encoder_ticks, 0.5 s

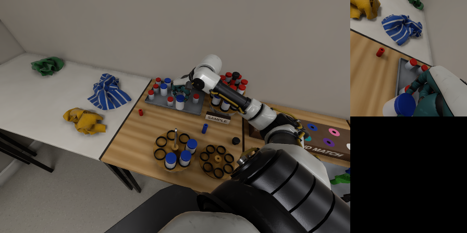R joints 8 61 118 60 -71 8, 465 -384 154, 0 -1 -100, 95 30 0, 23, tips 15 20 124, 15 71 125, 7 45 63, -10 43 56, -22 42 51. Torso joints 316. Base. Head -37 48. Camera 82 -52 630, 49 -39 -78, -59 -80 3
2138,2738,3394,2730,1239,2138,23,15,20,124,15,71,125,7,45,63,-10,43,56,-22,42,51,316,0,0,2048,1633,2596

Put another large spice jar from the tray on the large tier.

2104,2769,3467,2889,1254,1944,7,16,31,122,17,61,123,7,44,63,-10,44,55,-22,42,51,316,0,0,2048,1633,2596
